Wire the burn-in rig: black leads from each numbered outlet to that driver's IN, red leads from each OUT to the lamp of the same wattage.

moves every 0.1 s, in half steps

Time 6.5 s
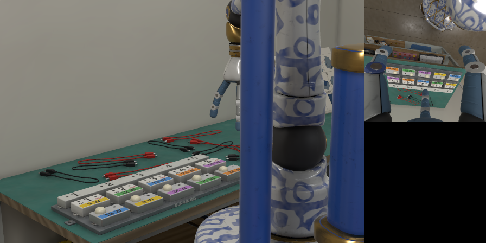C514 R532585590500600500407500463142t500418647i571541647m429541647e549494516

hold
R500490502498508502500t500506500i495497500m505497500
R499474506493524503500t500512500i490494500m510494500
R495474517485544503500t500511500i490494500m510494500
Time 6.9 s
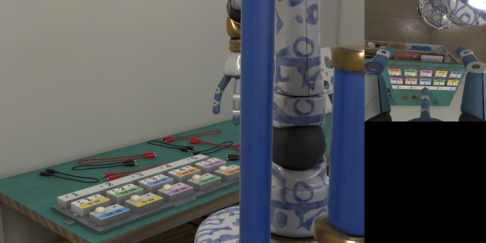C514 R532581591498600497403498474130t500427647i563536647m437537647e549494517

R488490530479562504500t500509499i491495499m509495499
R481512543475574503500t500506500i491495500m509495500
R480528547471578500500t500505500i490495500m510495500
R480540551470576498500t500506500i490494500m510494500
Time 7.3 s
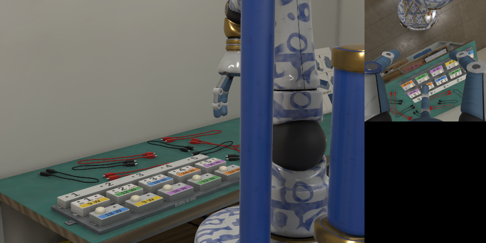C514 R528584599491597479404498529108t500435647i552530647m448530647e548496534

R479548555469576494500t500507500i490494500m510494500
R477550553469574490500t500508500i490494500m510494500
R477550553468574487500t500508500i490494500m510494500
R478548549468570485500t500508500i490494500m510494500
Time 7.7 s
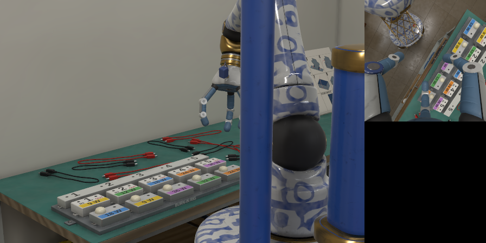C514 R523595610484592463434518573083t500445647i541523647m459523647e545506556

R481542545469564484500t500508500i490494500m510494500
R485530536471558484500t500509500i489494500m511494500
R488518528471552482500t500510500i489494500m511494500
R495508517480536488500t500512500i489494500m511494500
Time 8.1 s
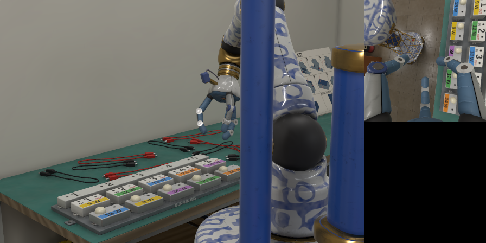C514 R519600617479585451471542586057t500456647i528517647m472517647e541517571

R497504505491516494500t500512500i489494500m511494500
Rt500512500i490494500m510494500
Rt500513500i495497500m505497500
Rt500513500i496497500m504497500
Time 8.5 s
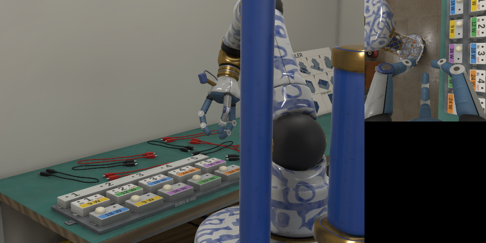C514 R519600617478584450474544586032t500471647i519511647m481511647e541519573

R502498500t500507500i497498499m503498499
Rt500511495i483490491m517490491
Rt500503500i499500500m501500500
R500500500t500507497i493496496m507496496 B501498501
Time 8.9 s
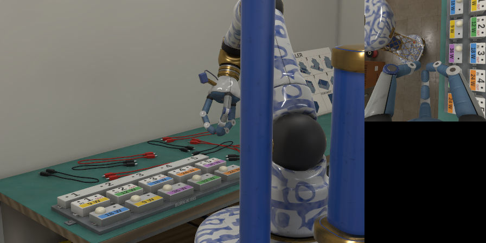C514 R519600617478584451474544586013t500481645i511506644m490506644e541519573

Rt500514495i487493492m513493492 B505494503
Rt500499501i503502502m497502502 B510487507
Ri509505505m490505505 B515481510
B519475513
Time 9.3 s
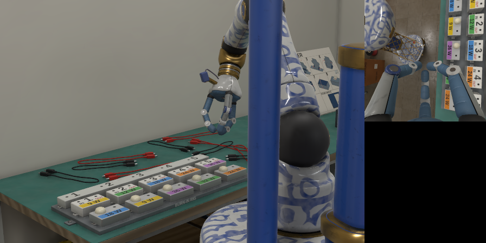C514 R521600623479584450472544586016t500482646i513507645m487507645e543519578

Ri506504502m494504502 B523469516
B528463519
B532459521
B535454524
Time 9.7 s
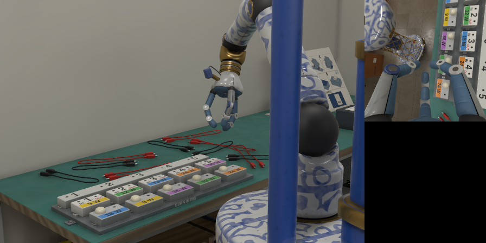C514 R524600639482584449467544584023t500480646i516510646m483510646e549519593

B537451526
B540449527
B543446528
B544444529
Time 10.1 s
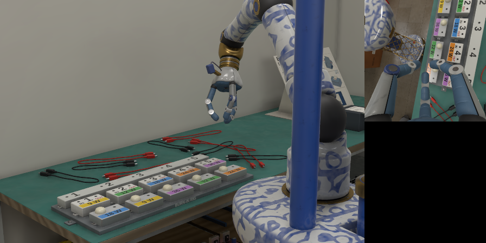C514 R527600660486584448461544581023t500480646i517510646m483510646e555519616

B545442530
B545443530
B545443530
B543445529
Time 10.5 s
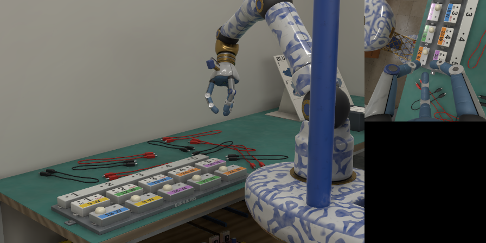C514 R528600684491584447454544577023t500480646i517510646m483510646e560519643

B542447529
B539450527
B537452525
B533456522
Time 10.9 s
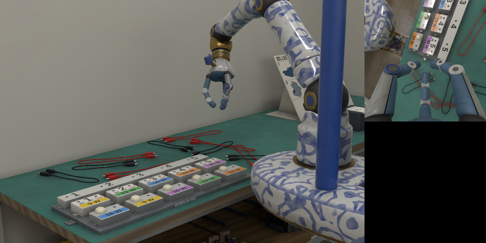C514 R527600704495584446448544573023t500480646i517510646m483510646e562519667

B530461520
B526466518
B522472515
B517478512
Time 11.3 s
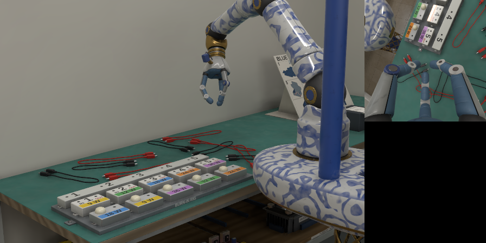C514 R525600718498584446444544570023t500480646i517510646m483510646e562519683

B512484508
B507489505
hold
hold
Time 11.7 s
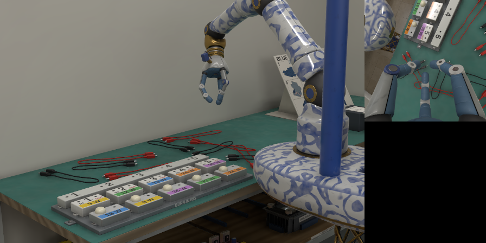C514 R525600721498584446443544570023t500480646i517510646m483510646e563519688

hold
hold
R500498502
R498486508
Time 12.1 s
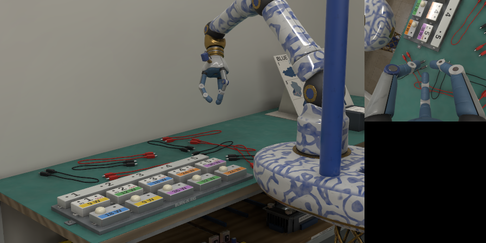C514 R525600721498584446443544570023t500480646i517510646m483510646e562519688

R498478518500504500500
R496502530497524493500
R490538539494548489500
R485570542491564486500
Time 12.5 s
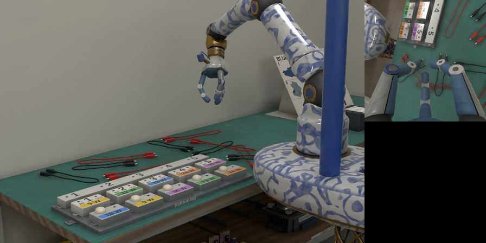C514 R523603728490583445463549579023t500480646i517510646m483510646e562523692

R486588540489572484500
R485600536485576483500
R484602531481576482500
R483596525479570484500
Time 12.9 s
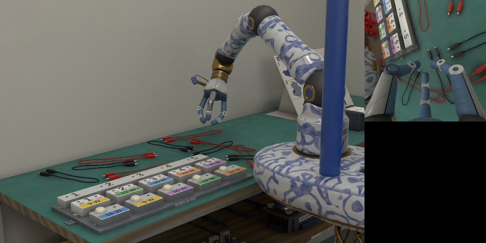C514 R519624735472579445515560578023t500480646i517510646m483510646e561535701

R482586517480562486500
R482572507484550491500
R484558497485540493500
R485542491491526494500
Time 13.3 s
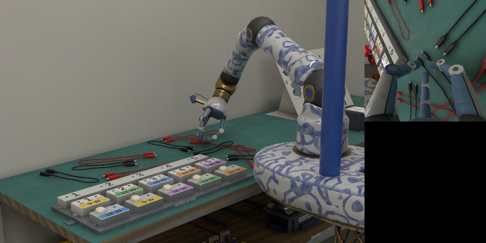C514 R515638736459574447544567560023t500480646i517510646m483510646e560544706

R488526489496514497500
R493514493
R496506497
hold
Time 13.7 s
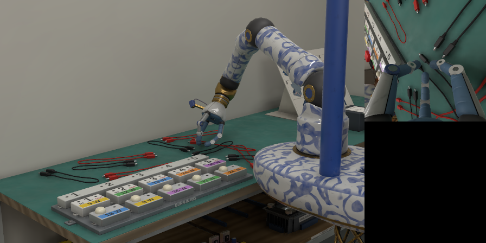C514 R514641735458574448547567558023t500480646i517510646m483510646e560545706

hold
hold
R485506481498498500500
R471514464
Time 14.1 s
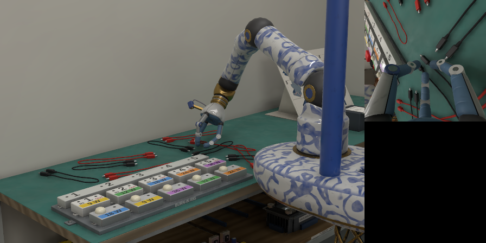C514 R512642732458574447546567558023t500480646i517510646m483510646e559545706

R470522465500498500500
R484526480
R493524493
R498518498
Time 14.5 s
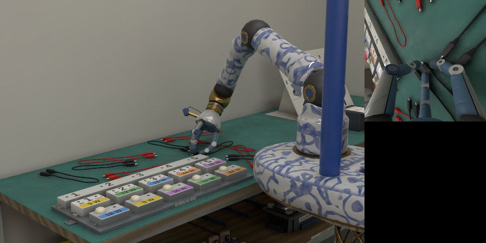C514 R509646728459574447546567558023t500480646i517510646m483510646e556546705

R500510500
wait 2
Ri501503501m499503501
R498504498t500502500i499502501m501502501
R498506498t500504500i497500501m503500501
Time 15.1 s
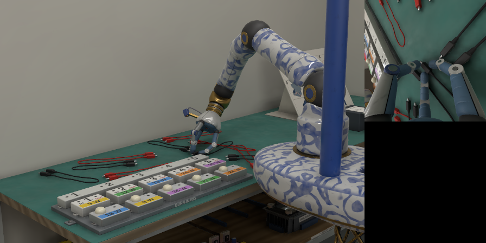C514 R509647729458574447546567558021t500481646i516508646m484507646e556546705

R498508498t500504500
R498510500t500504500i497500501m503500501
Rt500504500i496501501m504501501
Rt500504500i496501501m504501501
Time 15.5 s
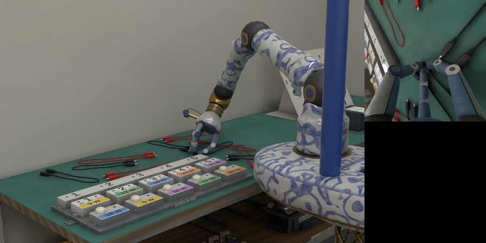C514 R509648729458574447546567558011t500486646i512504645m487503646e556547705

Rt500504500i501504501m500505501
hold
Rt500507496i490498495m511498495
R500506498t500514492i480492489m521492489
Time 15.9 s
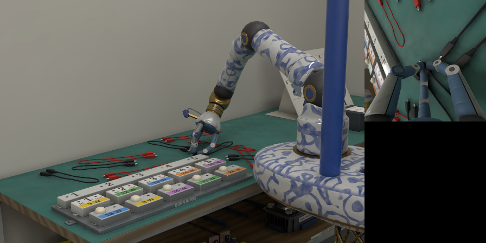C514 R508648728458574447546567558009t500489646i512504645m487504645e556547705

Rt500520488i473488482m527488482
hold
Rt500518489
R500506500500500498500
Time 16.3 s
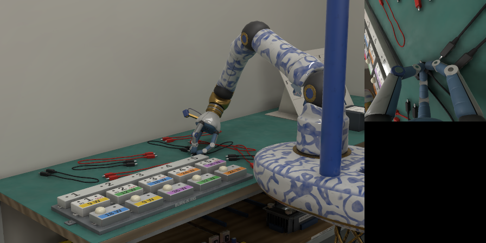C514 R508648728458574447546568558005t500491645i511502645m489502645e556547705

hold
hold
hold
R500500500
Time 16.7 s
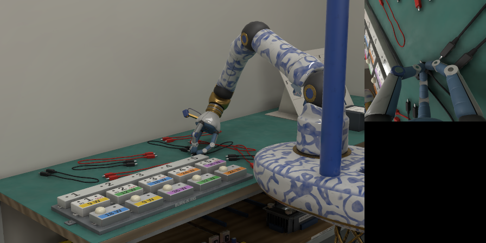C514 R508648728458574447546568558004t500492644i511502645m489502645e556547705

R500492500
R502484500
R502474498502500498500
R499460494511500494500
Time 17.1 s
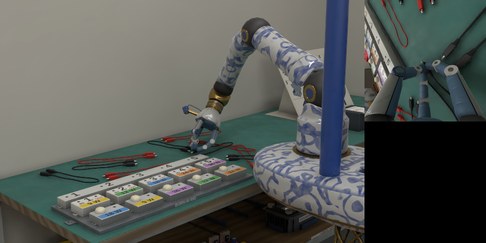C514 R509644728459575448547566559002t500495643i511503645m489502645e556544704

R495448485521498486500
R491444465531498478500
R486446450540498471500
R484452436547496467500
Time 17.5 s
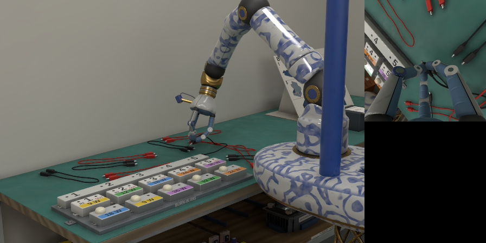C514 R507633721473591469555541573002t500495643i511503645m489502645e552526688

R484460427547496467500
R481468423547496467500
R481472423548496465500e463462358
R480478418546496464500e460482355
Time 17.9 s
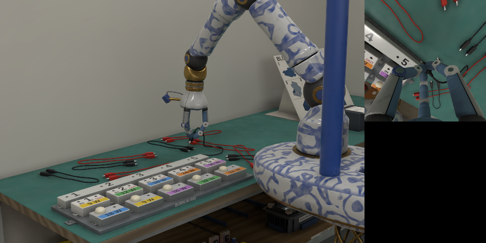C514 R504626706496600502557500582002t500495643i511503645m489502645e546512659

R480484418546498464500
R479490420548498463500
R479496422549496461500
R482510429549496461500
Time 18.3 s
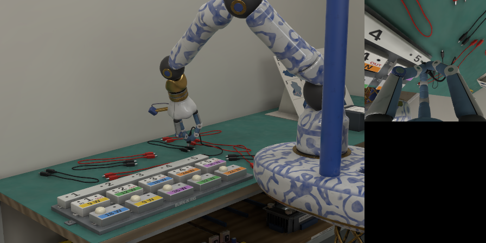C514 R501624690521591535550459576002t500495643i511503645m489502645e537516630

R484524440546498464500
R489532461533498476500
R495532483517498485500
R501522496507500493500
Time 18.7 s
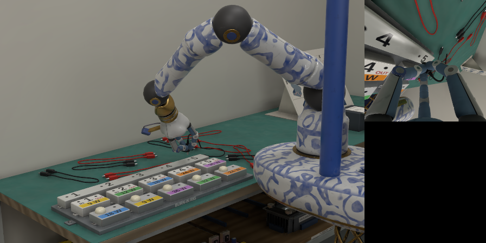C514 R500630684533578553541437566002t500495643i511503645m489502645e529530612

R498510498
R500502498
hold
hold
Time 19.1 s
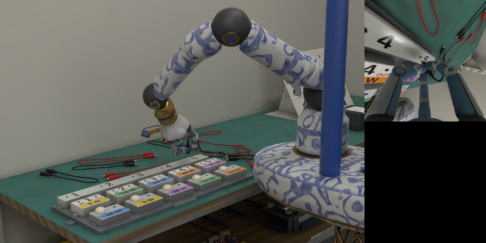C514 R500631684534578554541437566002t500495643i511503645m489502645e528532611

hold
hold
Rt500512492
hold
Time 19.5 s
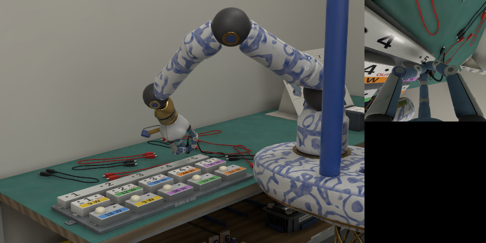C514 R500631684533578553541437566002t500495643i511503645m489502645e528532611

hold
hold
hold
hold
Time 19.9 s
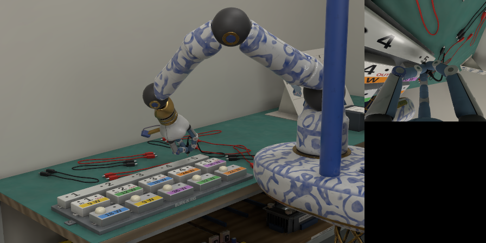C514 R500631684533578553541437566002t500495643i511503645m489502645e528532611

hold
hold
R503500507498500500500
R504504513496500499500
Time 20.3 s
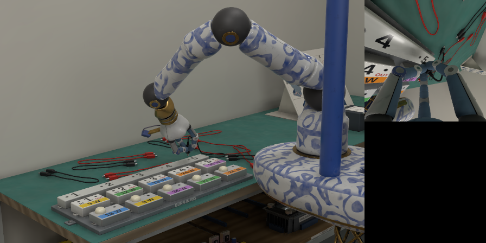C514 R500631685534578553541437566002t500495643i511503645m489502645e528531611

R502510511
R502516502
R502516500
R502514500
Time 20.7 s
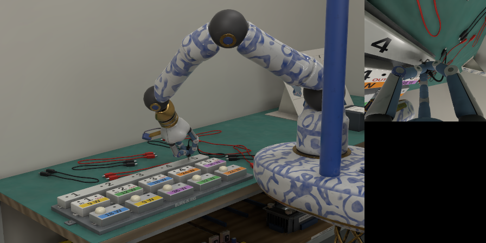C514 R500634686534578552541438567002t500495643i511503645m489502645e527533613

R500512500
R500512500
R500514500
R500514500t500511494m526489482
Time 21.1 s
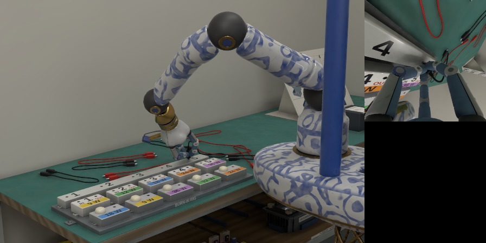C514 R500636685534578552541438567001t500496642i510504645m489503645e526534613

R500512502
Ri474487481
Rt500509494
Rt500508495m527489481
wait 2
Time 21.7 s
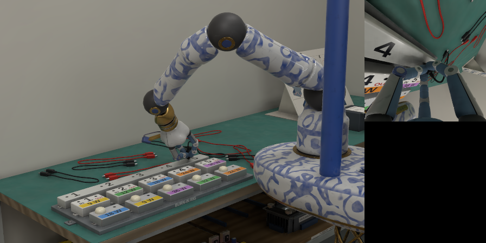C514 R500636685534578552541438567001t500497642i510504645m489503645e525535613

R502510502
R502512502
hold
R503512505
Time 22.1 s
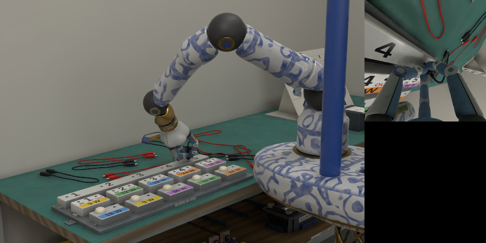C514 R500636685534578552541438567001t500498641i510503645m489503645e525535612

hold
hold
hold
R502502502t500506497i479491487m521492487
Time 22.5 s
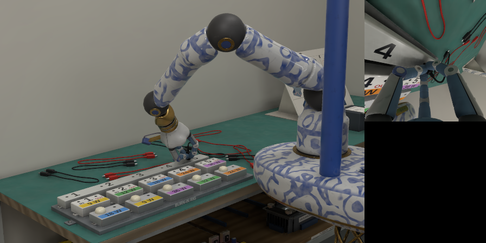C514 R500637685534578552541438567001t500497642i511503645m489503645e525535613

R500500500t500502499i492497496m508497496
R500496500t500499500i500501500m500501500
R502494502495500503500i501501500m499501500
R505486507479500514500t500498500i501501500m499501500
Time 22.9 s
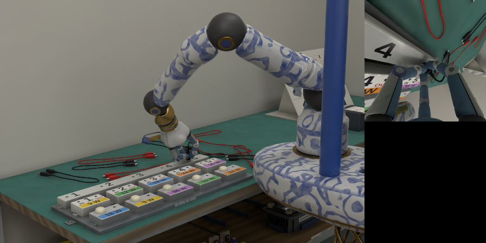C514 R500637685533579551541439568005t500495642i513504646m487503646e526534613

R506478509460500527500i501501499m499501499
R510476512451500533500t500493501i504503500m496503500
R509476514449500533500t500488502i504505500m496505500
R507476514449500533500t500486503m497505501
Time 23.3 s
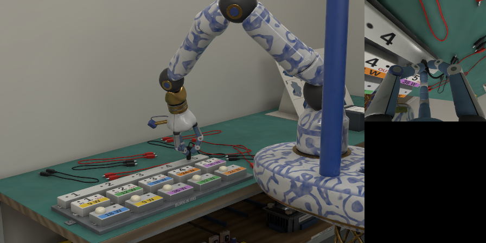C514 R501633686515596523550473582014t500488643i516506646m484506646e536517633

R507478514453500533500t500491503
R504484509469500522500t500497502i501502501
hold
hold
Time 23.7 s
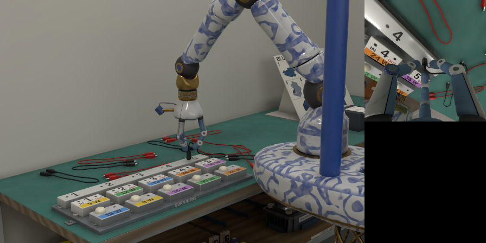C514 R502630687500600500552499585023t500480646i517510647m483509646e544511648

Rm500501500
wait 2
Rt500498500i501501500m498501500
hold
R500498502t500498500
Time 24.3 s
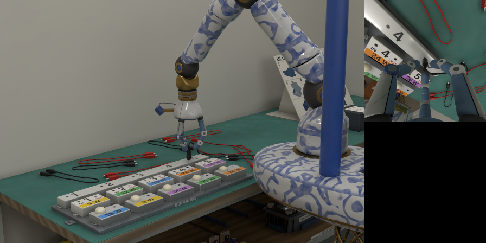C514 R502630687500600500553500585026t500479646i518511647m482510646e544511648

R500488502
R502474500
R502462498
R500452502
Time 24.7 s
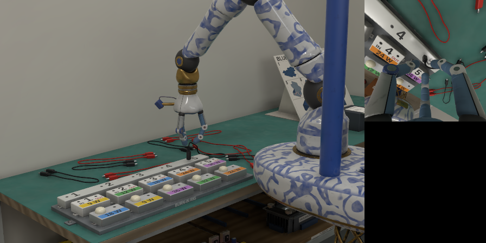C514 R502625688500600500553500585027t500478646i519511647m481511646e547509647

R495446513
R494448531500504502500
R496470562499520514500
R503494588496538528500
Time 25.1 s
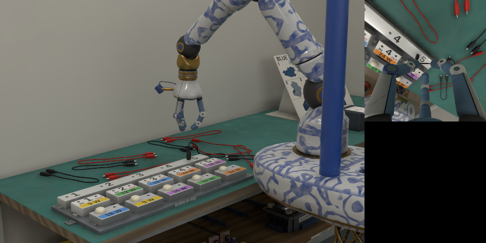C514 R500616697493600500561504579027t500478647i519511647m481511646e551506649

R521522598493552537500
R541540592489560545500
R560550577485562546500
R572552559481560545500
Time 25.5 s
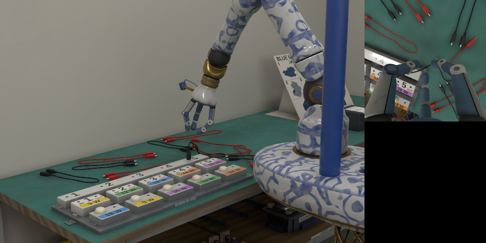C514 R509624715463593499582533546027t500478647i519511647m481511646e557507664

R578554540479556543500
R578554526478550540500
R565550511476542536500e538532577
R547546501477534532500
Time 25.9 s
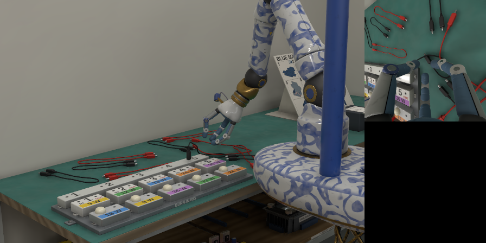C514 R523635719439580501579560509027t500478647i519511647m481511646e568511681

R523540496484522521500
R507530497489514512500
R496518497
hold
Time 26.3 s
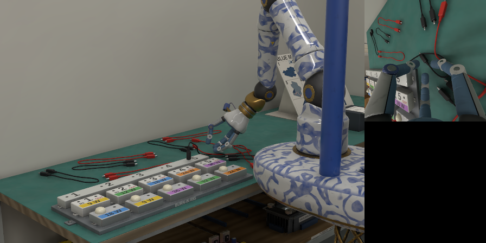C514 R524640719433575502574567498027t500478647i519511647m481511646e569517690

hold
R500500500
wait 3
R473508494500506502500
R449516492500510502500
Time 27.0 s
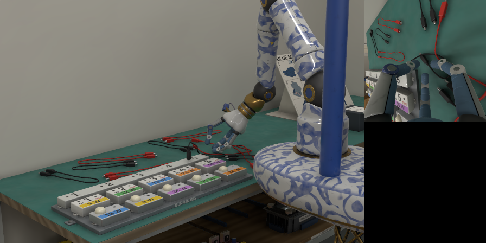C514 R522641718433574503574567497027t500478647i519511647m481511646e568518690

R454524495500508500500
R476528499
R489526502
R494518501
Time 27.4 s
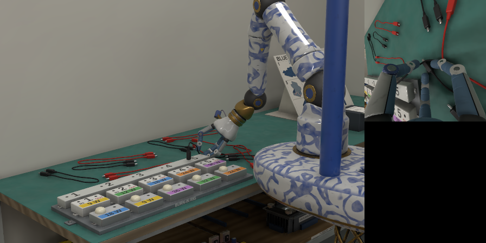C514 R515647718433574505574567494027t500478647i518510646m481511646e563522692

Ri501501500
R498506500m500502501
Ri502503501
Ri502504501m499504501
Rt500503500i499502501m501502501
R498508500t500505500i497501501m503500501
